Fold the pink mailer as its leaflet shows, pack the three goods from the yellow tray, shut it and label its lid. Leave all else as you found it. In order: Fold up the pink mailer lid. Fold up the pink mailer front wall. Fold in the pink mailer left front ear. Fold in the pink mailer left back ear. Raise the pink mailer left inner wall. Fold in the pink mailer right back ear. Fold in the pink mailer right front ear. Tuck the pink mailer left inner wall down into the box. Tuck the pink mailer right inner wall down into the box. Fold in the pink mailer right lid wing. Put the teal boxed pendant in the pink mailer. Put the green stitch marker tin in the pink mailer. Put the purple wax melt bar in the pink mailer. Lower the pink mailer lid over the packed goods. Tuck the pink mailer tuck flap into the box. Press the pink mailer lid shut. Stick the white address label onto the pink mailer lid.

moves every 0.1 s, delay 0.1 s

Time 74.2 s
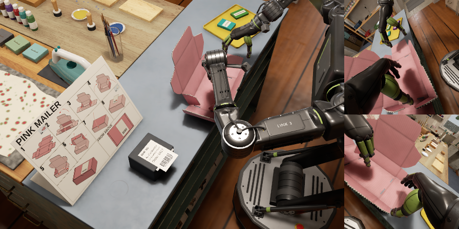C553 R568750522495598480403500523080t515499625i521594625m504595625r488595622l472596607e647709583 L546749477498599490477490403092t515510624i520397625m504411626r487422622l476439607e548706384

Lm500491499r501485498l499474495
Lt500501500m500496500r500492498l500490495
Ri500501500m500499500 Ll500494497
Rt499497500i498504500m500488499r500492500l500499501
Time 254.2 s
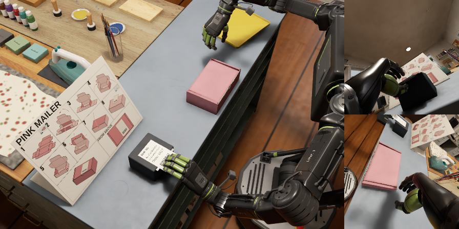C553 R548739526513598511424517438035t515522624i521571625m504572625r487572622l473575609e617721570 L500754396420526554521597486025t515473624i521433625m504433625r488433622l473430609e577706337

Lt500498500i500503500m500502500r500503500l500502500
Lt500495500i500505500m500504500r500505500l500505500
Li500505500m500504500r500505500
Lt500495500i500506500m500504500r500505500l500505500
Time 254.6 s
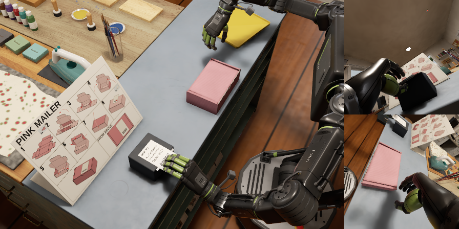C553 R548739526513598511424517437035t515522624i521571625m504572625r487572622l473575609e617721570 L499754396420526554522597486019t515470624i521436626m504436625r488436622l473433609e577707337

Lt500496500i500506500m500504500r500505500l500505500
Lt500496500i500506500m500504500r500505500l500505500
Lt500496500i500506500m500504500r500505500l500506500
Lt500495500i500506500m500504500r500505500l500506500
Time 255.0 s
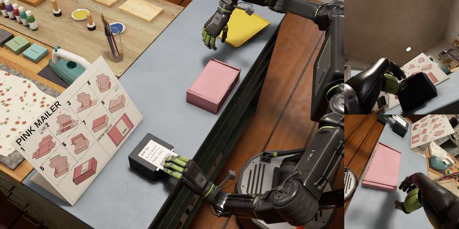C553 R548739526513598511424517437035t515522624i521571625m504572625r487572622l473575609e617721570 L499754396420526554522597486008t515465624i521443626m504441625r488442622l473439610e577707337

Lt499495500i500506500m500504500r500505500l500506500
Lt499495500m500505500r500505500l500505500
Lt500495500i500502499m500505500
Lt500497499m500505500
